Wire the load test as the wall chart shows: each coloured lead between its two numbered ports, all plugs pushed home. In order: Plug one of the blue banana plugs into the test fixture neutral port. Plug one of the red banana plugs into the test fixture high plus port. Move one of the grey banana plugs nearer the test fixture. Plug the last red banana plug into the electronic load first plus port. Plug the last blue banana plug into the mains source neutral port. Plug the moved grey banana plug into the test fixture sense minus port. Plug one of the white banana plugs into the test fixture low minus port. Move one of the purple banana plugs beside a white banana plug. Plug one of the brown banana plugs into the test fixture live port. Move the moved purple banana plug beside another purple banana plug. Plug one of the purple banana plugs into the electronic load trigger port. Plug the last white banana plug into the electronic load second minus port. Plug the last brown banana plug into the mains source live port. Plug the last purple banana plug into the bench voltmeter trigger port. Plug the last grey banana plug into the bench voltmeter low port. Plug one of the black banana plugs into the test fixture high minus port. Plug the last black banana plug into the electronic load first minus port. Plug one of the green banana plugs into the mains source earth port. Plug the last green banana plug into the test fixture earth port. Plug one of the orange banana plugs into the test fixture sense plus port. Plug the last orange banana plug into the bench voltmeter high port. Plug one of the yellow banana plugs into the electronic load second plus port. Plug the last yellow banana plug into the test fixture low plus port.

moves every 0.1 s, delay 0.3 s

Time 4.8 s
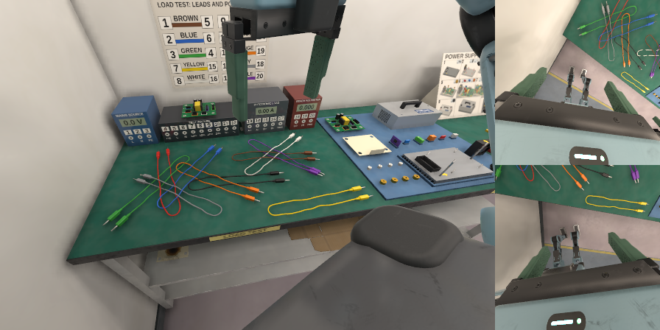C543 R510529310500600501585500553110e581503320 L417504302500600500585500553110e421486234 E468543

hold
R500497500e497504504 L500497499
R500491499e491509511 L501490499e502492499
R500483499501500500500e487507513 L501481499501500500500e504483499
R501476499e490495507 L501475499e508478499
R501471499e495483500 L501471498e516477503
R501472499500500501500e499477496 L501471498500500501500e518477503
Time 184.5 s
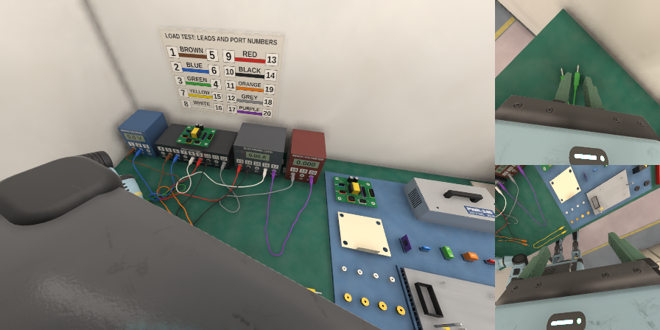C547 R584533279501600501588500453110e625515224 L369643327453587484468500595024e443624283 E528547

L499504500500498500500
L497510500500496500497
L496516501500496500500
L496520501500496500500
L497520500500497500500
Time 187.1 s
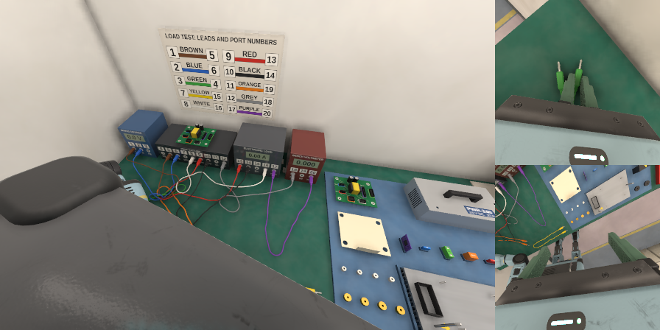C547 R584533279501600501588500453110e625515224 L370655329453586481462500592012e444624283 E528547

hold
hold
L500497500500501500500
L500488501500503500500
L500473506500509500500
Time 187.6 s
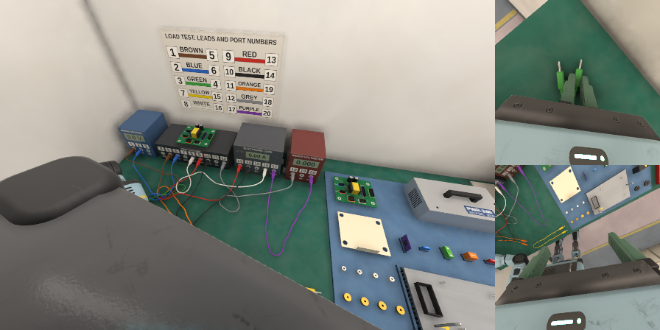C547 R584533279501600501588500453110e625515224 L370655329454586480462500592011e444624283 E528547

L502464512500516500500
L503474521500523500500
L504490528500527500500
L505498532500529501500e489503492
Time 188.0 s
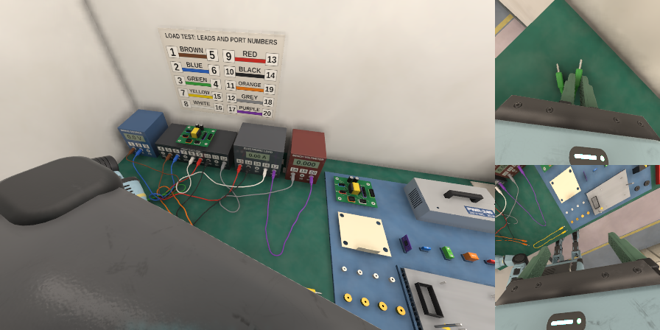C547 R584533279501600501588500453110e625515224 L370647330452586485471500596011e444624283 E528547

L506498532500529501500
L507498532500529500500
L508498532500530500500
L508498532500530500500
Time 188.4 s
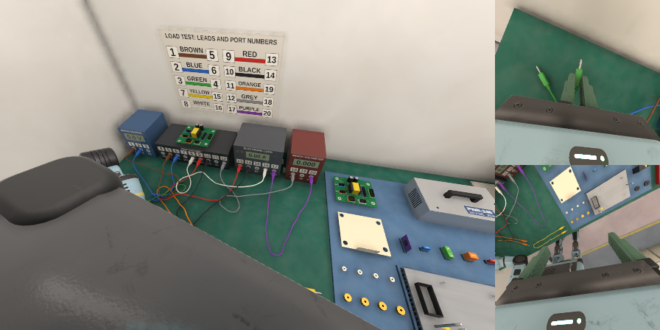C547 R584533279501600501588500453110e625515224 L372642342450586505510500599011e441625282 E528547

L507498532500529501500
L508498531500529500500
L509498531500530500500
L509498531500530500500
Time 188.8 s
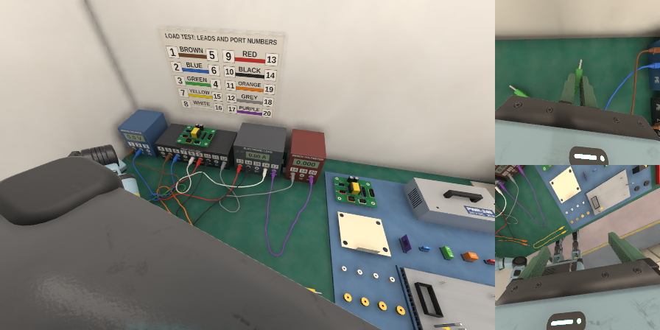C547 R584533279501600501588500453110e625515224 L375641357458586528556501583011e433625281 E528547

L509498530501529500500
L509498530501529500500
L509498529500530500500
L509497529500530500500
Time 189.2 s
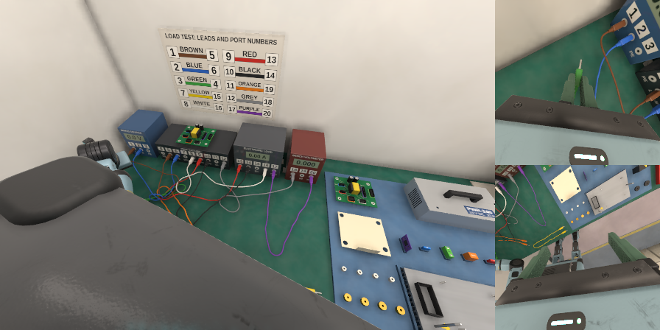C547 R584533279501600501588500453110e625515224 L379641369472586542583501555011e426623282 E528547

L509498529500529500500
L510501528500528500500
L509506526500526500500
L507513520501519500500
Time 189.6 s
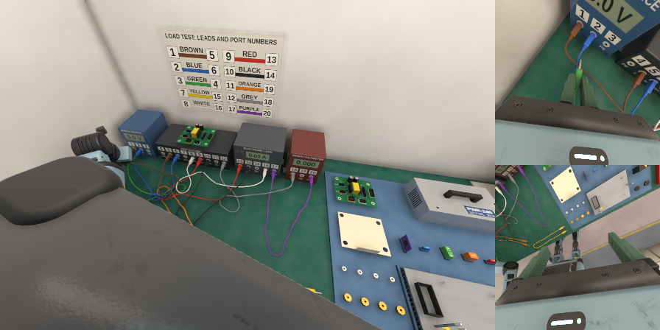C547 R584533279501600501588500453110e625515224 L383640382492586550599500515011e416619287 E528547

L504517513501512500500
L502513508
L501505505
L501501502500500500500
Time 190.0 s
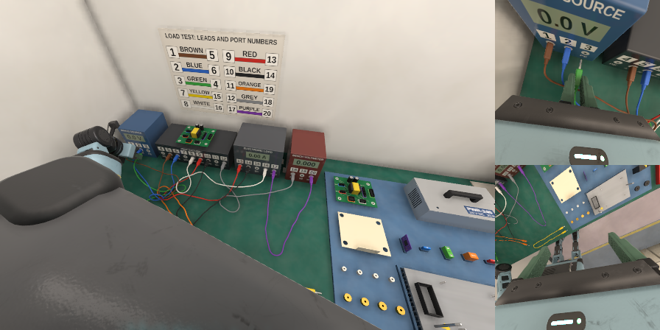C547 R584533279501600501588500453110e625515224 L387645392510586551598500480011e409612294 E528547

L500500500
hold
hold
hold
hold
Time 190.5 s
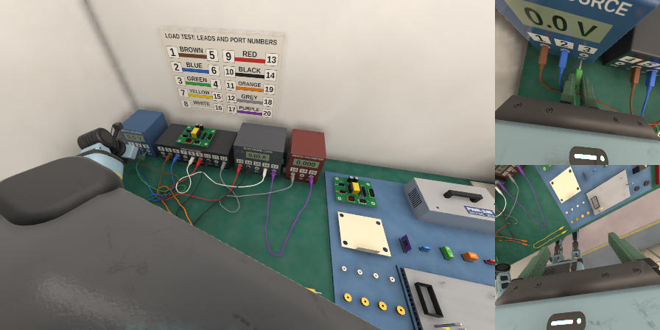C547 R584533279501600501588500453110e625515224 L387646393511585551598500479011e409611295 E528547

L502501502
L504501503500499500500
L503501503
L502500503
L501500506
L501500508
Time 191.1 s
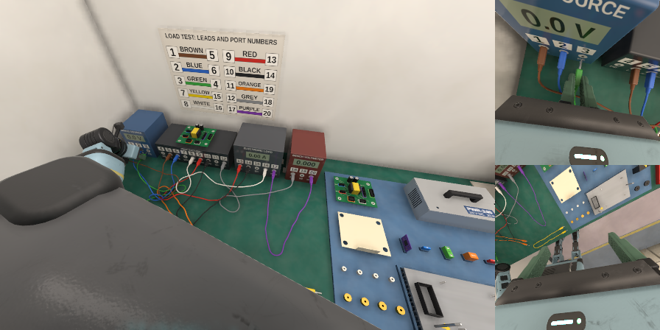C547 R584533279501600501588500453110e625515224 L388646394511586551598500479011e409611296 E528547

L502500509
L502500511
L501500508
hold
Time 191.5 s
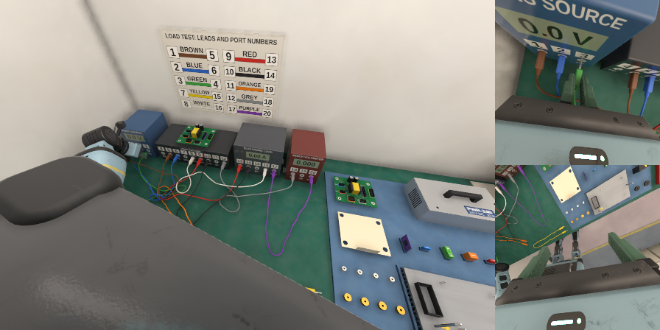C547 R584533279501600501588500453110e625515224 L389646397511586550598500479011e410610298 E528547

hold
hold
L501500506
L501500509
L502500513
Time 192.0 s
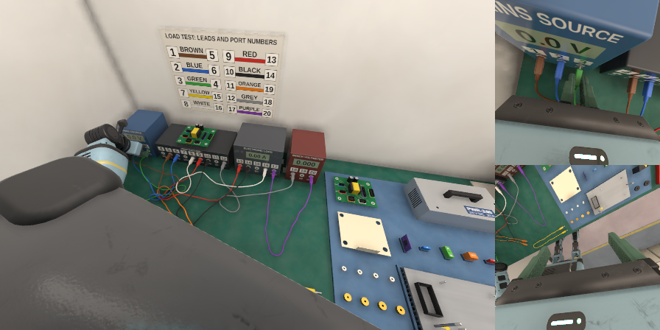C547 R584533279501600501588500453110e625515224 L389646398511586550598500479011e410609300 E528547

L502501515
L502501514
hold
L500501506
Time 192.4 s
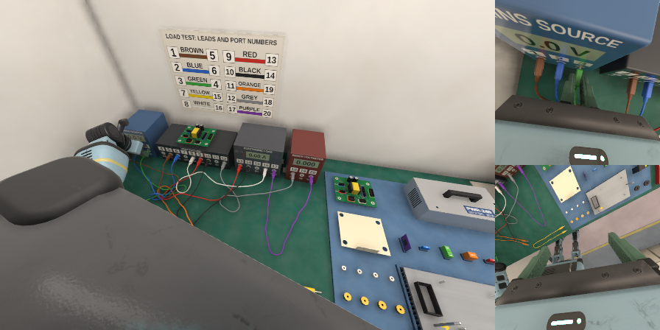C547 R584533279501600501588500453110e625515225 L389646400511587549598500479011e410608302 E528547

L500501503
L500501503
hold
hold
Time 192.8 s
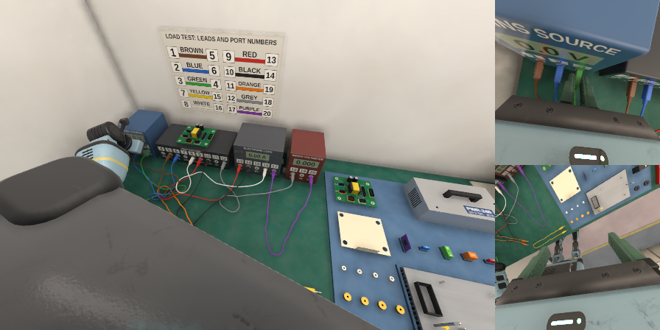C547 R584533279501600501588500453110e625515224 L389646400510587549598500479011e410607302 E528547

L500500500500500500500
hold
hold
hold
L500500500500500500513
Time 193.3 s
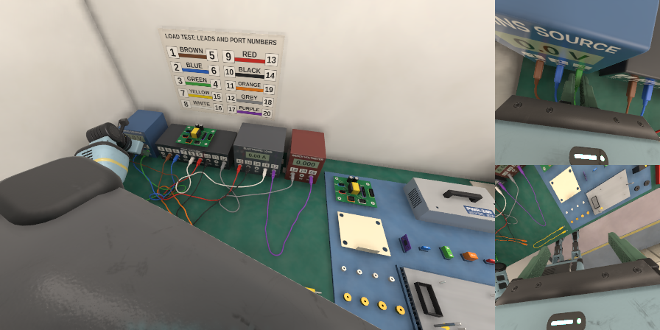C547 R584533279501600501588500453110e625515224 L389646400510586549598500479011e410608301 E528547

hold
hold
hold
L500498499501499500500
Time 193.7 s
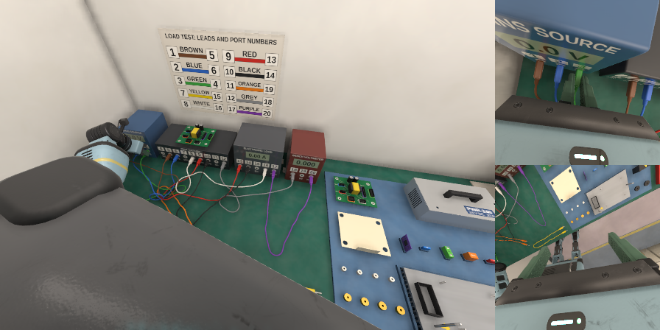C547 R584533279501600501588500453110e625515224 L389646400510586549598500479017e410608301 E528547

L499492497501498500500
L497484491501494499500
L495478481501486499500
L493480473500479500500
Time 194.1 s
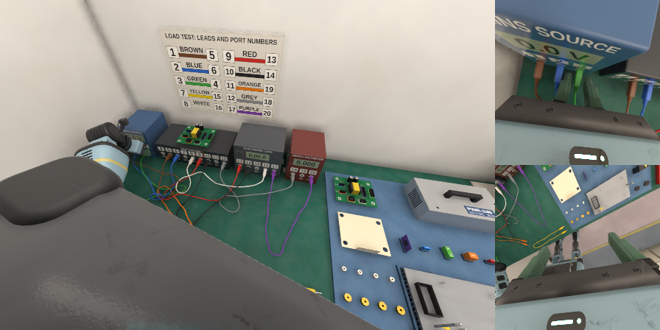C547 R584533279501600501588500453110e625515224 L389646400510586550598500480024e410608301 E528547

L493489471500474500500
L492499471500471500500
L492504471500470500500
L492503471500470500500
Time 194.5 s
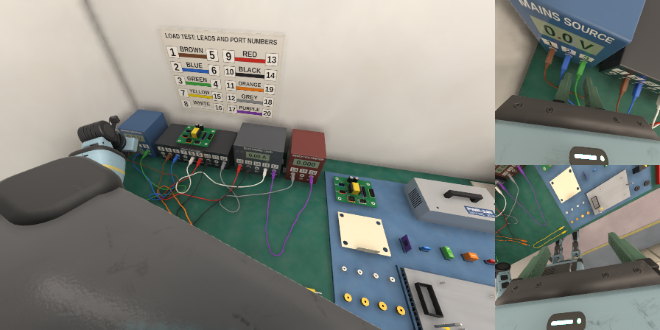C547 R584533279501600501588500453110e625515224 L387638392501586552600500499024e411613295 E528547

L493503470500470499500
L493503470500470499500
L493503470499470500500
L493503470499470500500
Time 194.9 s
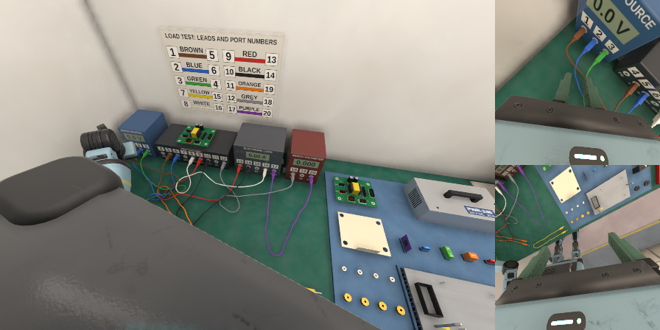C547 R584533279501600501588500453110e625515224 L384638380479586547591500540024e419619287 E528547

L494503469500470500500
L494503469500470500500
L494503469500470500500
L495503469500470499500
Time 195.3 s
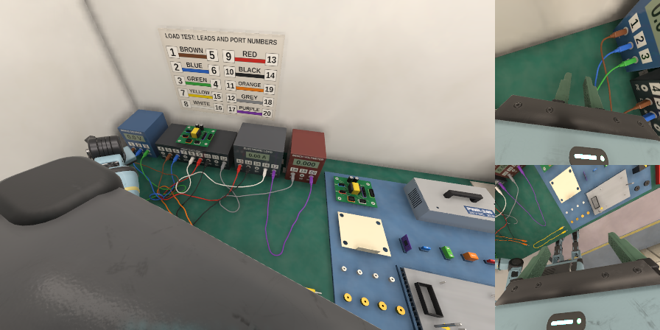C547 R584533279501600501588500453110e625515224 L381639367462586533565500576024e428623284 E528547

L496503468500470499500
L496503468500470500500
L496503468499470500500
L496502469500470500500e515496509
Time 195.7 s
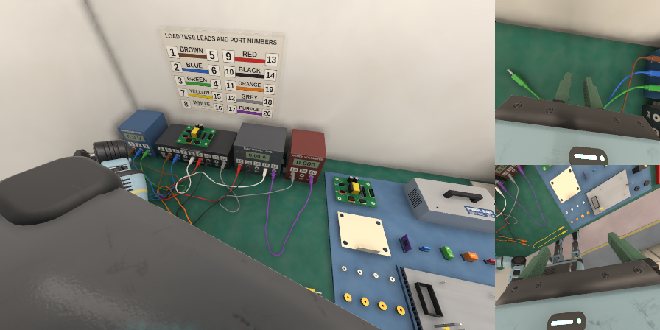C547 R584533279501600501588500453110e625515224 L378640353451586514526499596024e437624284 E528547

L496503468500470500500e525492516
L497503468500471499500e531487523
L499503469500472499500e528485525
L499502473500474500500e521485523
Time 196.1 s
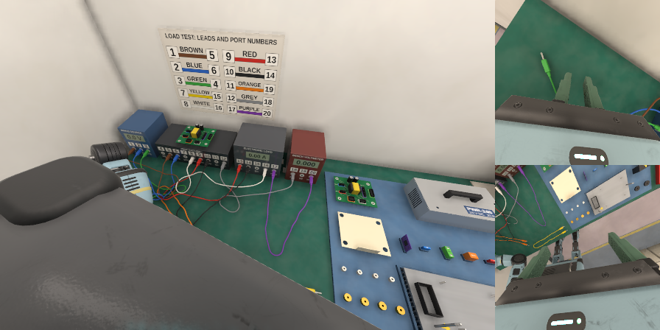C547 R584533279501600501588500453110e625515224 L376641340450586491482500598024e443623286 E528547

L499502480499480500500e513488518
L499502487499488500500e505493510
L498503492500495500500
L497503496
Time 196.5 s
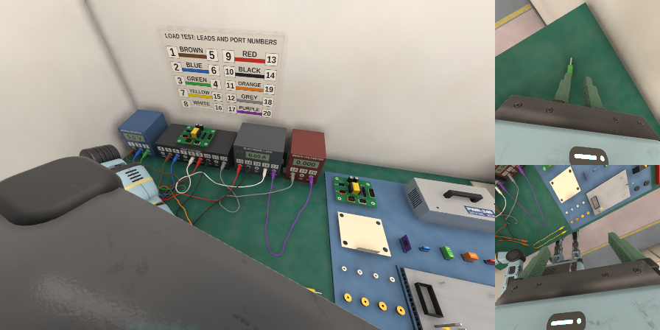C547 R584533279501600501588500453110e625515224 L375642327459587473444499583024e454617295 E528547

hold
hold
hold
hold
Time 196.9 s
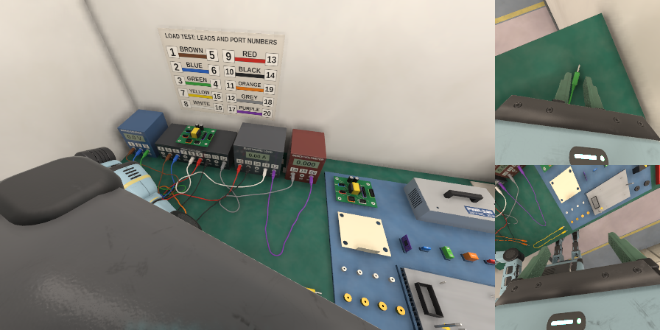C547 R584533279501600501588500453110e625515224 L375643323462587468435500576024e455616297 E528547

L500504501500502500500
L500510500500503500500
L500517500499504500500
L499521500499504500500
L499521501500503500500
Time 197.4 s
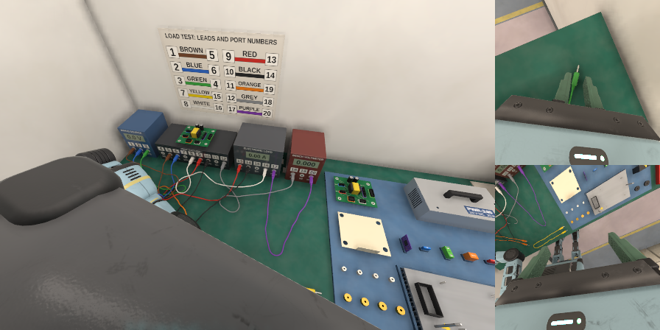C547 R584533279501600501588500453110e625515224 L375644323461587469436500577024e455616297 E528547

L500517501
L501512500
L500507500
L500505500
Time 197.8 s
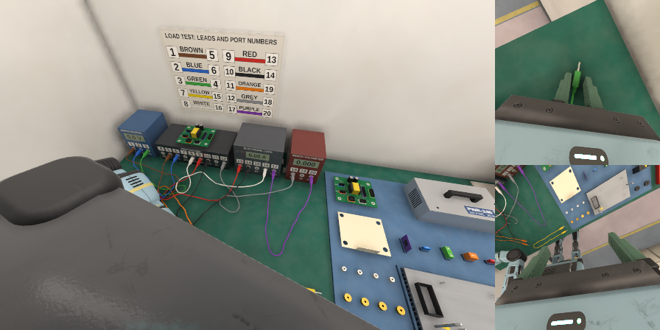C547 R584533279501600501588500453110e625515224 L374653323460587470440500580024e456618293 E528547

L500505500500500500476
hold
hold
hold
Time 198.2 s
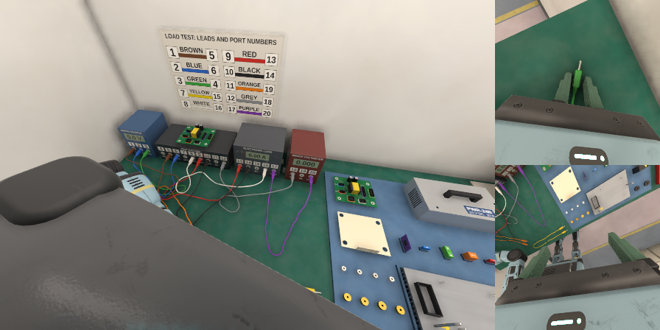C547 R584533279501600501588500453110e624515224 L374654323460586470440500580024e455618293 E528547

hold
hold
hold
L498497502501502500500
L498487503501504500500
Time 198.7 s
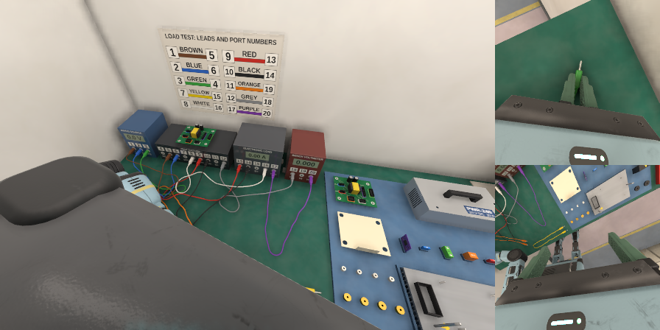C547 R584533279500600501588500453110e624515224 L375654323460586469440501580011e456618293 E528547

L500472506501510500500
L504464511500517500500
L508474518500523500500
L509490526499527500500
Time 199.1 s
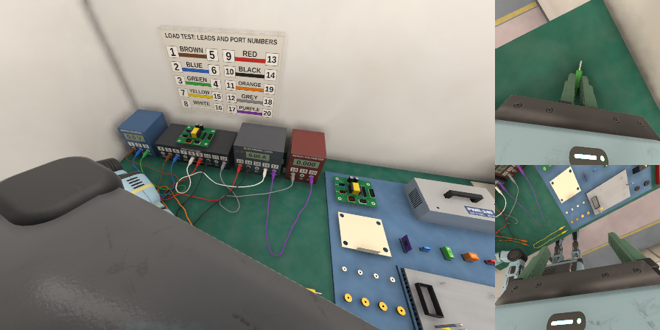C547 R584533278501600501588500453110e625515224 L375651323459587472444500583011e456618292 E528547

L509498530499529500500
L510499530500529500500
L511498530501530500500
L512498530500530500500
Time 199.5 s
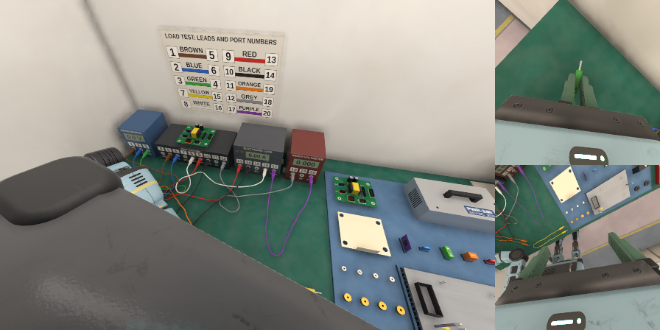C547 R584533279501600501588500453110e625515224 L378642332452587488476501597011e458619291 E528547

L512498530500530500500
L512499529500529500500
L513499530500529500500e487505493
L514499529500530500500
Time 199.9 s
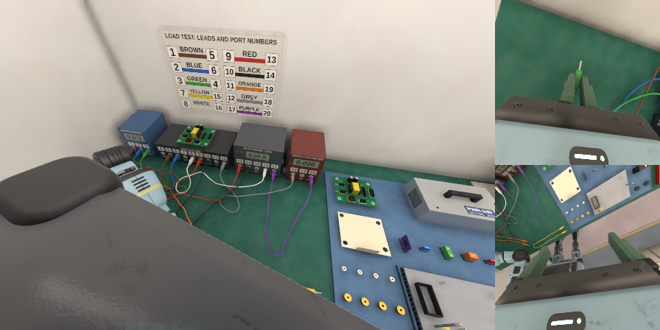C547 R584533279501600501588500453110e625515224 L383641345451587510520500598011e458620288 E528547

L514498529500530500500
L514498529500529500500
L514498529500529500500
L514499528500530500500
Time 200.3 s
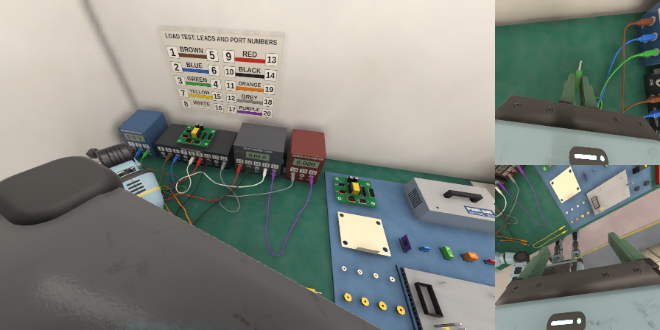C547 R584533279501600501588500453110e625515224 L388641358460587529560500580011e453623285 E528547

L514499527500530500500
L515499527500529500500
L515498527500529500500
L515499527499530500500
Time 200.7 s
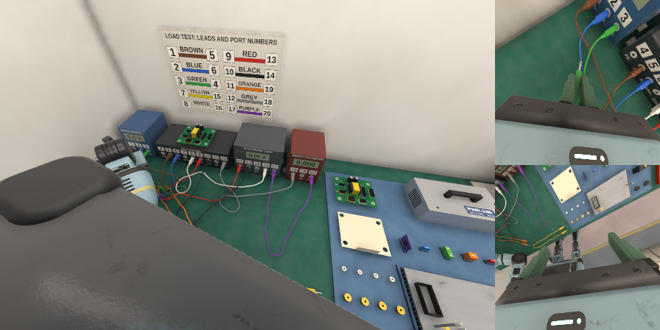C547 R584533279501600501588500453110e625515224 L395640371479587545591501542011e443623287 E528547

L515502526499529500500
L513506524500526499500
L509513518500519499500
L506517513500512500500e495496506
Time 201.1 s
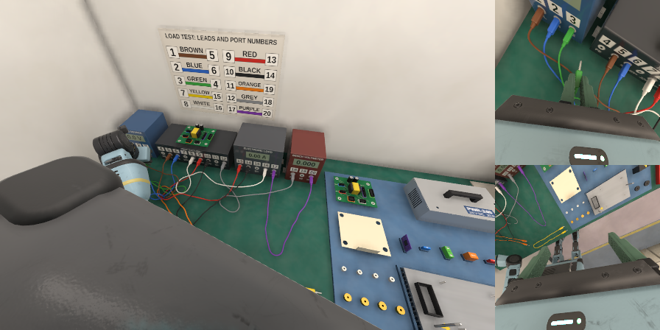C547 R584533279501600501588500453110e625515224 L402640383500587549600501499011e433620292 E528547

L503513508501506500500
L501505505
L500500502500500500500
hold
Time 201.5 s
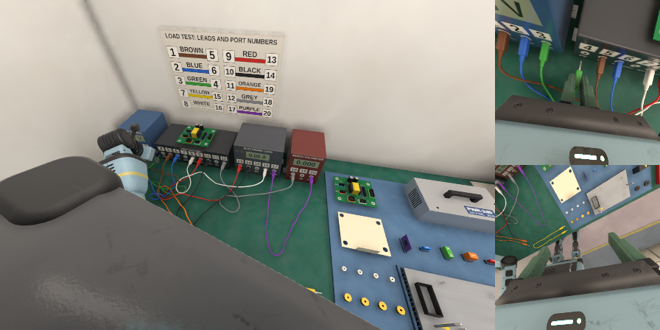C547 R584533279501600501588500453110e625515224 L405645389510587548598500479011e429618295 E528547

hold
hold
L502500502
L504501503
L504501504500499500500
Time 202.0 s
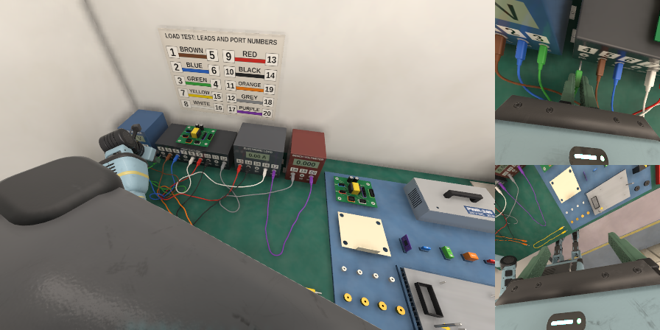C547 R584533279501600501588500453110e625515224 L405646389511587548598500478011e429617296 E528547

L502500504
L501500505
L501500507
L502500509
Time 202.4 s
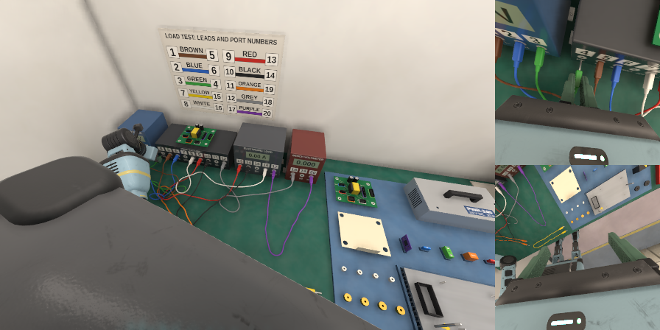C547 R584533279501600501588500453110e625515224 L406646391510587548598500479011e430617296 E528547

L502499511
L502500511
hold
hold
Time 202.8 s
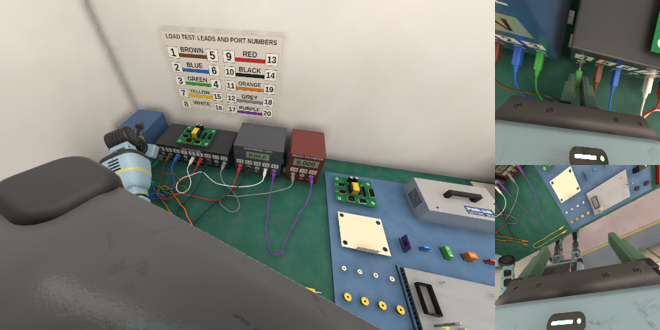C547 R584533279501600501588500453110e625515224 L407646394510587548598500479011e430615300 E528547

L500501501
hold
L501501504
L501501507
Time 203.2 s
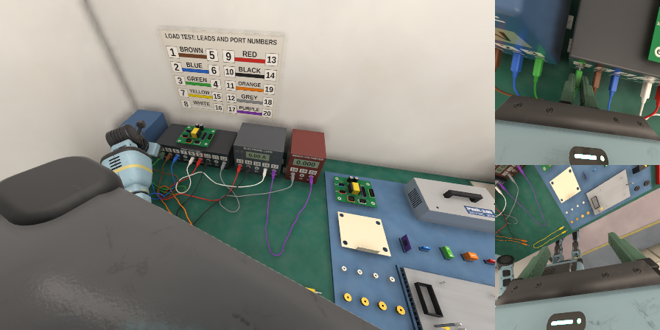C547 R584533279501600501588500453110e625515224 L407646395510587548598500479011e430615300 E528547

L502501511
L502501513
L502501511
hold
L500501505
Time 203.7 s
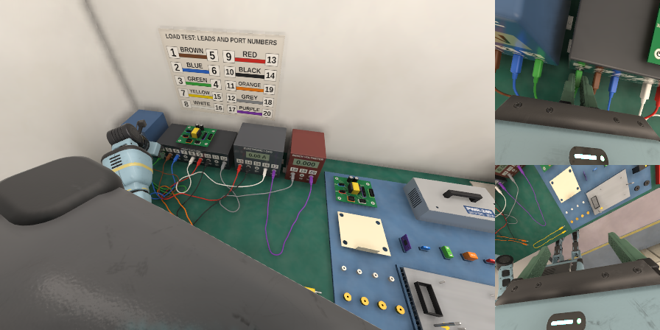C547 R584533279501600501588500453110e625515225 L407646397510588547598500479011e429614302 E528547

L500501502
L500501501
hold
hold
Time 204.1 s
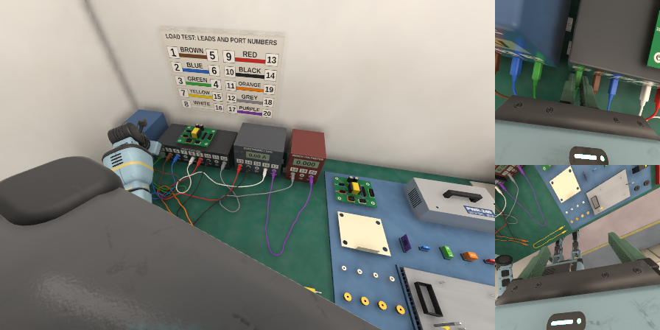C547 R584533279501600501588500453110e625515224 L407646397510588547598500479011e430614302 E528547

L500500500500500500500
hold
hold
hold
L500500500500500500513
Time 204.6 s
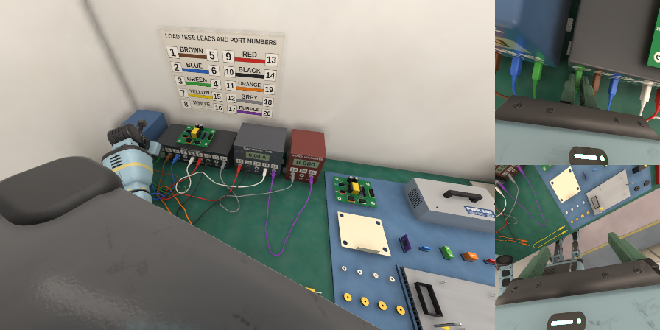C547 R584533279501600501588500453110e625515224 L407646396510587548598500479011e430614301 E528547

hold
hold
hold
hold
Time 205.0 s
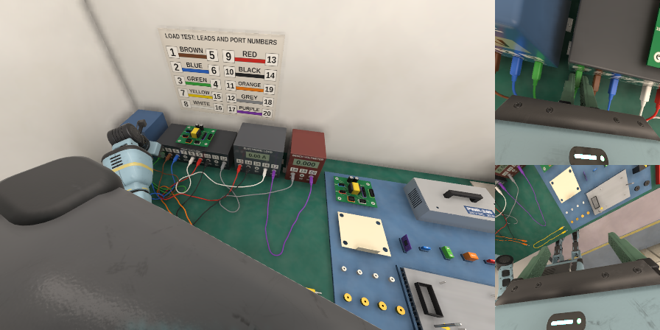C547 R584533279501600501588500453110e625515224 L407646396510587548598500479017e430614301 E528547

L500494497500501500500
L500486493500504500500
L505478482501511500500
L511474470500519500500
L520480463500525500500
